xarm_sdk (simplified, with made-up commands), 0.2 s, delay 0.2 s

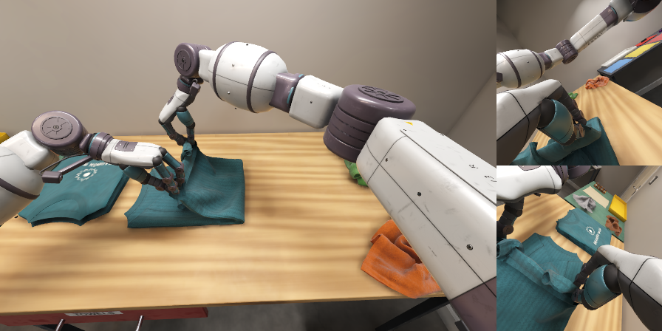R 804 206 977, 2 -21 -98, -4 98 -21, 1, tips 22 46 154, 31 67 155, 5 67 155. L 593 197 977, 2 -43 -90, -4 90 -43, 0, tips 18 -45 153, 30 -63 155, 5 -65 155. Base. Head 0 41. Camera 229 0 1371, 75 0 -66, 0 -100 0
right.set_servo_cartesian([804.5, 206.3, 976.9, -167.8, 0.7, -177.7])
right.set_gripper_position(7)
right.move_thumb(22.2, 45.6, 153.6)
right.move_index(31.0, 66.7, 154.8)
right.move_middle(5.2, 67.4, 154.7)
left.set_servo_cartesian([593.2, 196.6, 977.0, -154.6, -0.3, -177.4])
left.set_gripper_position(0)
left.move_thumb(17.8, -45.3, 153.1)
left.move_index(30.3, -62.9, 154.9)
left.move_middle(4.7, -65.0, 154.6)
base.move(0.0, 0.0, 0.0)
head.move(-0.1, 41.3)

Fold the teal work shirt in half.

right.set_servo_cartesian([803.1, 245.2, 943.2, -166.4, 0.8, -177.8])
right.set_gripper_position(0)
right.move_thumb(26.9, 84.8, 134.8)
right.move_index(28.8, 41.6, 142.0)
right.move_middle(7.0, 53.8, 147.2)
left.set_servo_cartesian([591.6, 236.2, 944.7, -152.6, -0.3, -177.4])
left.move_thumb(26.1, -85.0, 135.1)
left.move_index(28.1, -36.5, 141.7)
left.move_middle(6.7, -51.3, 147.6)
base.move(-0.1, 0.0, 0.0)
head.move(-0.2, 41.3)
